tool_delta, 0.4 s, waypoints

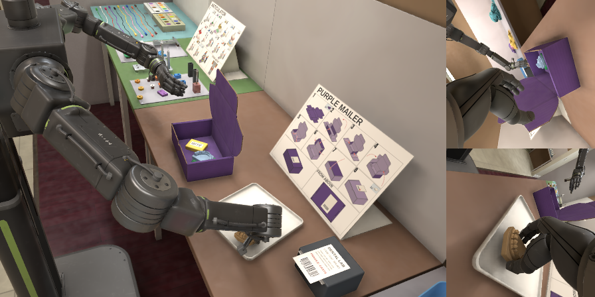R 119 773 667, 30 93 20, -57 0 82, 45, tips 13 9 105, 17 67 105, 3 67 105, -11 60 102, -24 62 92. L -110 637 1215, 93 35 -13, 14 0 99, 44, tips 13 -11 105, 18 -67 105, 3 -68 106, -11 -69 103, -23 -69 92. Base. Camera 807, 4 59 80, 100 -6 0

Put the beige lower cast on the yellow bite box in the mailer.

R475528448501500503485t501518497i500487498m500493499r500500500l500500500 L500500500500500500501t500500500m500500500r500500500l500500500 B500500500
